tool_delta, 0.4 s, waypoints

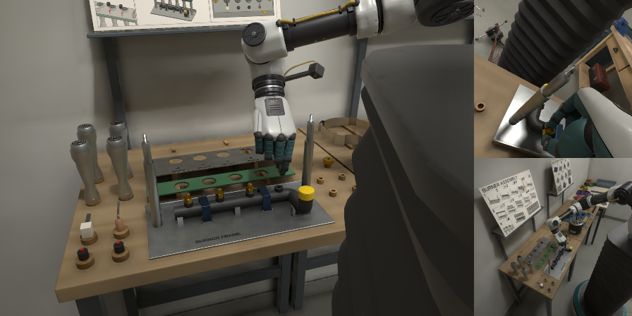R 81 316 605, 0 100 0, 9 0 -100, 3, tips 16 33 124, 17 57 125, 7 45 62, -11 42 56, -22 42 51. Base. Camera 393, -1 44 90, 100 2 0

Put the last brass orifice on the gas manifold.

R491522503500500500497t502510497i501490497m500500500r500500500l500500500
